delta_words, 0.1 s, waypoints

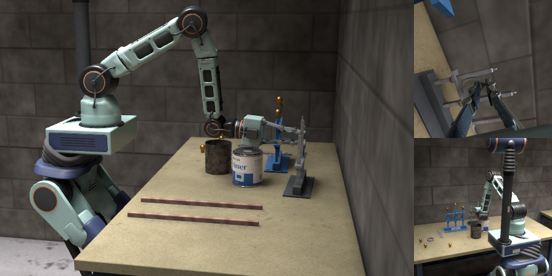R 298 377 1620, 96 8 -27, 8 -100 -1, 16. Base. Camera 533, 0 23 97, 100 0 0

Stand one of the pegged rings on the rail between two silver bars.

R up 1 tipaway 0 open 14 B500500500
